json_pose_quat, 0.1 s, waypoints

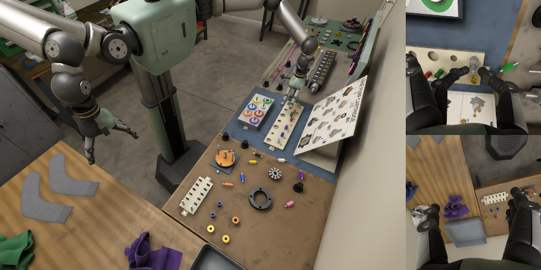R 325 -455 1267, 0 0 -100, 0 100 0, 126, tips 0 -75 145, 23 74 147, 0 74 147, -23 74 147. L 534 475 950, 0 -5 -100, -18 98 -5, 15, tips 0 18 144, 23 -100 132, 0 -15 146, -23 -101 130. Base. Camera 822 -515 1789, -46 42 -78, 73 68 -6
{"right": {"position": [0.325, -0.455, 1.267], "rotation": [0.001, 0.000, -1.000, -0.001], "gripper": 0.126, "thumb": [0.000, -0.075, 0.145], "index": [0.023, 0.074, 0.147], "middle": [0.000, 0.074, 0.147], "ring": [-0.023, 0.074, 0.147]}, "left": {"position": [0.534, 0.475, 0.950], "rotation": [0.003, 0.089, -0.996, 0.024], "gripper": 0.015, "thumb": [0.000, 0.018, 0.144], "index": [0.023, -0.100, 0.132], "middle": [0.000, -0.015, 0.146], "ring": [-0.023, -0.101, 0.130]}, "base": [0.000, 0.000, 0.000]}

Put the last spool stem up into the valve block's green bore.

{"right": {"position": [0.325, -0.455, 1.268], "rotation": [0.000, 0.000, -1.000, -0.001]}, "left": {"position": [0.534, 0.474, 0.945], "rotation": [0.001, 0.089, -0.996, 0.026], "gripper": 0.010, "thumb": [0.000, 0.014, 0.145], "index": [0.023, -0.103, 0.129], "middle": [0.000, -0.012, 0.147], "ring": [-0.023, -0.103, 0.129]}, "base": [0.000, -0.001, 0.000]}
